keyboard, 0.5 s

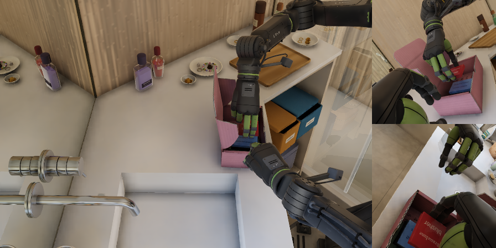R 179 775 825, 0 100 0, -12 0 -99, 51, tips 15 14 124, 24 80 125, 6 80 125, -10 42 56, -22 42 51. L 190 754 658, -9 86 51, 36 50 -79, 29, tips 15 -25 124, 23 -69 125, 6 -69 125, -10 -40 66, -22 -39 60. Base. Camera 1715, 0 68 73, 100 0 0

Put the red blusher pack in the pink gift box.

R> a2 s2 x15
